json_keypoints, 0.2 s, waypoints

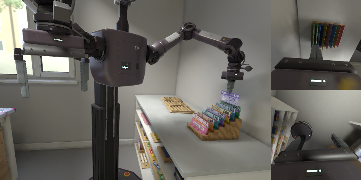R 319 -383 1134, 0 0 -100, 0 -100 0, 110. L 476 527 1058, 0 0 -100, -58 -82 1, 0. Base. Camera 664 -463 1198, -71 68 -19, 68 73 4
{"right": {"points": [319.1, -383.3, 1254.0, 318.8, -318.2, 1134.1, 318.8, -448.2, 1134.0]}, "left": {"points": [476.6, 527.9, 1178.2, 470.5, 519.2, 1058.3, 482.1, 535.5, 1058.2]}, "base": [0.0, 0.0, 0.000]}

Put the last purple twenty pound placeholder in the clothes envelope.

{"right": {"points": [319.1, -382.7, 1254.2, 318.8, -317.7, 1134.2, 318.8, -447.7, 1134.2]}, "left": {"points": [477.4, 530.1, 1158.1, 471.7, 522.4, 1038.0, 483.1, 538.8, 1038.1]}, "base": [0.0, 0.1, 0.000]}
